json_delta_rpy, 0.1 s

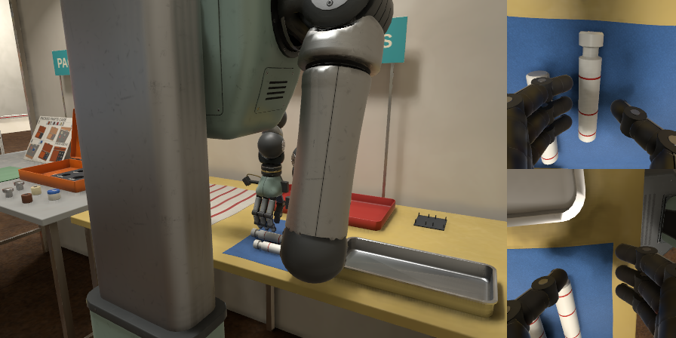R 309 -75 859, 0 0 -100, -100 0 0, 48, tips 0 -33 145, 23 32 147, 0 32 146, -23 32 146. L 418 89 863, 1 0 -100, 100 -3 1, 38, tips 0 29 145, 23 -27 147, 0 -27 147, -23 -27 147. Base. Camera -464 -424 1281, 81 53 -24, 54 -84 -2

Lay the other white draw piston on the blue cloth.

{"left": {"position": {"x": -0.7, "y": -1.4, "z": -5.6}, "rotation": {"roll": 0.0, "pitch": 0.1, "yaw": 1.0}}}
